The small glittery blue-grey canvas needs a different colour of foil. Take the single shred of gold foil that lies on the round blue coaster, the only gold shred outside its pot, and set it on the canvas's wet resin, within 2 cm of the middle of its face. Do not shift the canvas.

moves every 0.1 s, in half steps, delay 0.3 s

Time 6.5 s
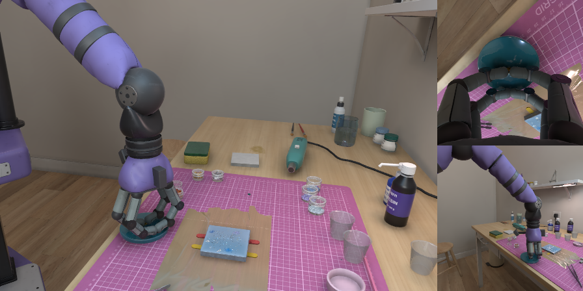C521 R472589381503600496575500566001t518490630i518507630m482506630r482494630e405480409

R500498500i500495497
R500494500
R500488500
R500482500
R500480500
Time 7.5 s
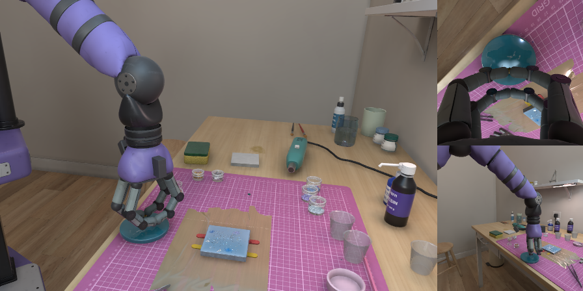C521 R472585381504600496575500566001t518491630i518507631m482506630r482494630e404478409

R523488495497492495500
R540486492495490493500
R555484486495490493500
R572482480493488491500
R586486479493486491500
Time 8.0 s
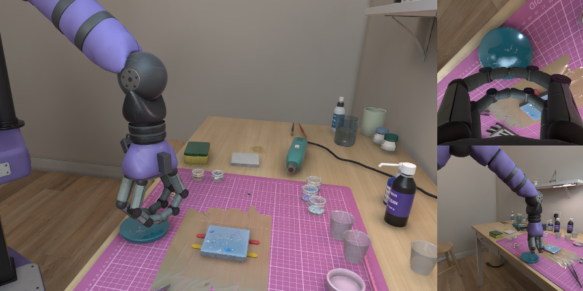C521 R475583380506600494573500569001t518491630i518507631m482506630r482494630e404478409

R588492477491486491500
R582500478491486491500
R569506484491486491500
R555512486493486491500
R538516492493488491500
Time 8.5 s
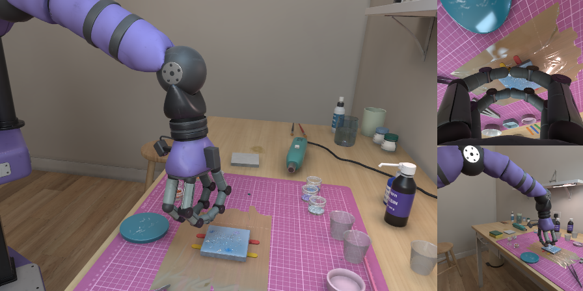C521 R497580374514598489564499577001t518491630i518508631m482506630r482494630e412490408

R525520494493490491500
R514518498
R506514499498498498500
R502508498498498498500
R500506500
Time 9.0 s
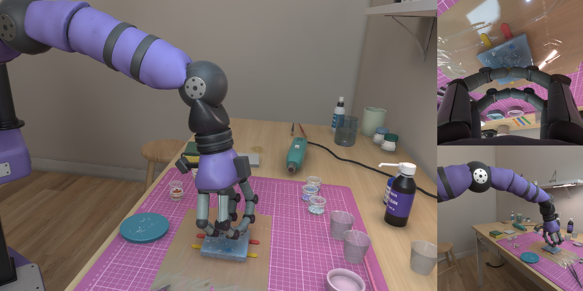C521 R509584371523596485554500584001t518491630i518508631m482506630r482494630e418504407

hold
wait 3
R500500500
R500502500t500502499i500495497m500497498r500503498
Rt500501499i500498499m500499499r500501499
Rt500499500i500501500m500501500r500499500
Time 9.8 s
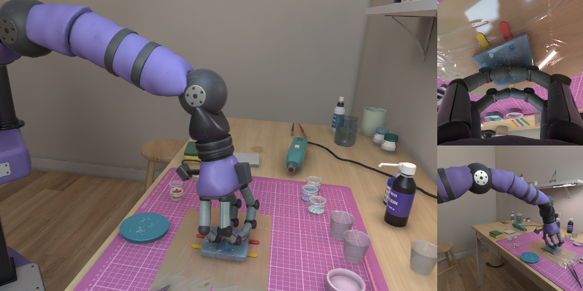C521 R509586371524596485554500584001t518491630i518508631m482506630r482494630e418505407

Ri500502500m500501500r500499500
Rt500498500i500503500m500502500r500498500
Rt500496500i500505500m500505500r500495500
Rt500491500i500510500m500511500r500489500
Rt500490501i500511500m500512501r500488501
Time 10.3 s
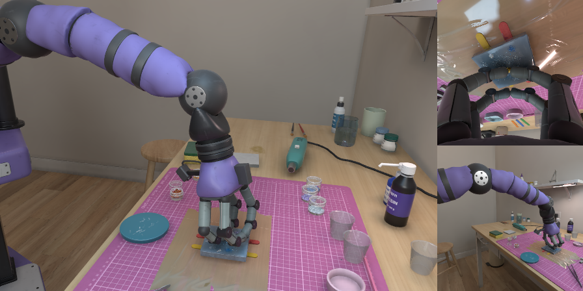C521 R509587371524596485554500584003t518490630i518509631m482507630r482493630e418505407

hold
Rt500497500
hold
Rm500501500r500499500
Rr500499500
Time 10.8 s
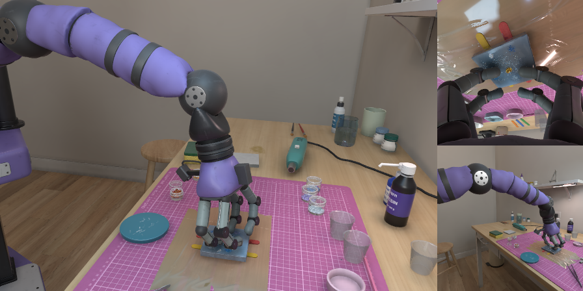C521 R509587371524596485554500584025t518479631i518520631m482519631r482481631e418505407

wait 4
R500494500
R498486500t500497500i500502500m500503500r500498500
R498472502t500492501i500508500m500508500r500492500
R493458503t500488503i500513504m500514504r500487504
R487444508t500486507i500515507m500515507r500485507
R480434511
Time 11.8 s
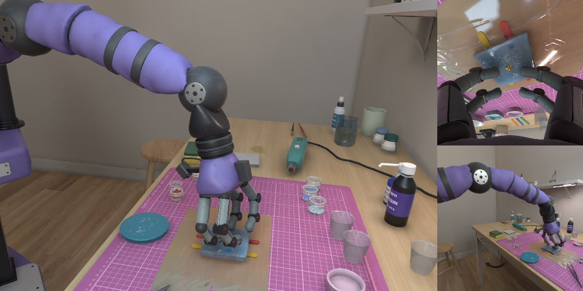C521 R509584371524596485554500584028t518478631i518522631m482522631r482478631e418504407

R471428518m500505504
R464432523
R466444521t500500501i500500501
R473462518
R478476513
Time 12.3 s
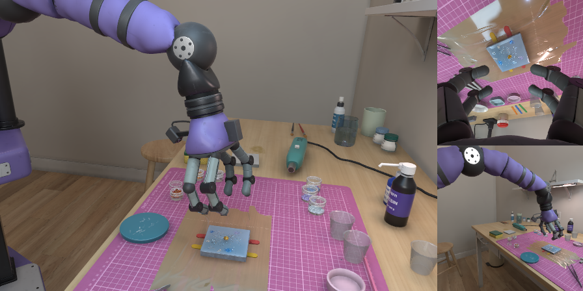C521 R504568374524596484554500584059t518462638i518538638m482538638r482462638e413491409

R484482510
hold
hold
R500500500
hold
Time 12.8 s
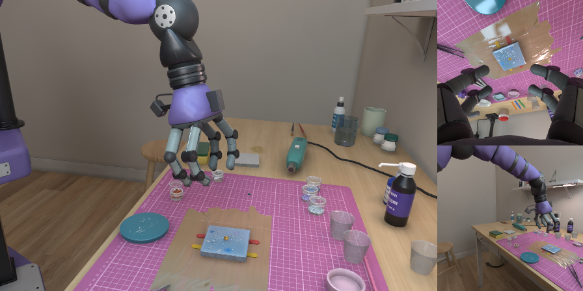C521 R498559378524596484554500584059t518462639i518538638m482538638r482462638e406479412

hold
hold
hold
hold
hold
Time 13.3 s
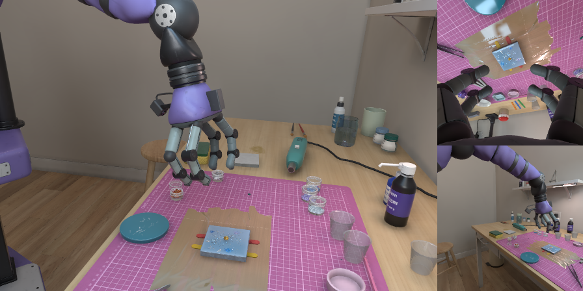C521 R498559378524596485554500584059t518462639i518538638m482538638r482462638e406478412

hold
hold
hold
hold
hold
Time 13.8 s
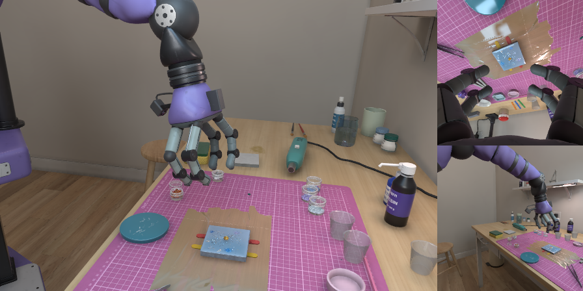C521 R498559378524596485554500584059t518462639i518538638m482538638r482462638e406478412

done
